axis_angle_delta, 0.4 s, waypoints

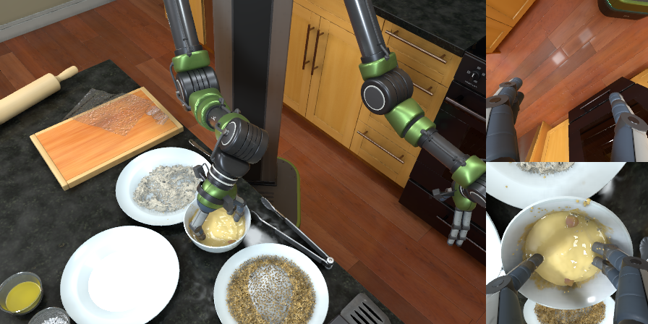R 637 -32 963, 1 -1 -100, -69 72 -1, 71, tips 0 -45 145, 12 43 147, -12 43 146. L 442 594 775, 0 0 -100, -100 0 0, 126, tips 0 75 145, 12 -74 147, -12 -74 147. Camera 1198 56 1809, -66 -4 -75, -7 100 1

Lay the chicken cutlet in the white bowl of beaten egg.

right position: 0.0 0.0 -1.0; rotation: -0.42 0.91 0.02 0.1; gripper: 7.2; thumb: 0.0 0.0 0.1; index: 0.0 0.1 0.0; middle: 0.0 0.1 0.0
left position: 0.0 0.0 0.0; rotation: 0.74 -0.67 -0.08 0.1
